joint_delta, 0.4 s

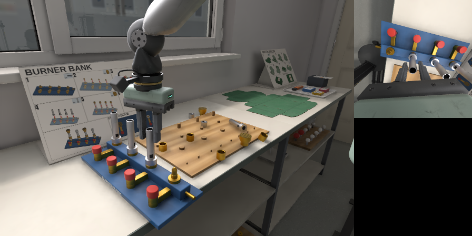R joints 26 46 -8 88 8 46 101, 538 -307 129, 0 -1 -100, 66 -75 0, 29. Torso joints 544. Base. Camera 655 157 358, -35 -86 -36, -93 37 1

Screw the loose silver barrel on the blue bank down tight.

R590499633499369501057500 B500500500
